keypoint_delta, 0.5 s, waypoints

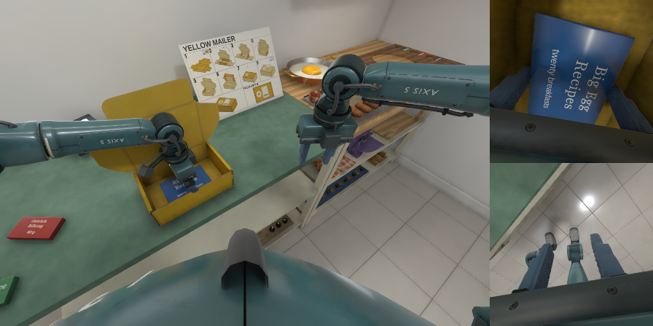R 174 370 347, 1 100 0, 100 -1 4, 50. L -179 500 365, 0 100 -1, -58 0 82, 100. Base. Head 0 48. Camera 522, 0 74 67, 100 0 0

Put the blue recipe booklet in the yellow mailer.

R500500500 L500507500494499510506500493 B500500500 E500499
